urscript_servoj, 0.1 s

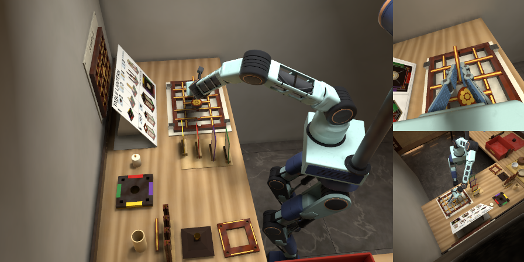R joints -18 57 -33 95 124 -27 122, 630 -252 75, 27 -73 -63, -94 -35 1, 11. Torso joints 368. Base. Camera 299 983 1173, 17 -65 -74, -97 -25 0
servoj([-0.3181, 0.9947, -0.5682, 1.6501, 2.1682, -0.4627, 2.1338])
rq_move(235)
set_torso([0.368])
set_base([0.000, 0.000, 0.0000])

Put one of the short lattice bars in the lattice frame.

servoj([-0.3220, 1.0407, -0.5867, 1.6451, 2.1549, -0.4294, 2.1771])
rq_move(255)
set_torso([0.369])
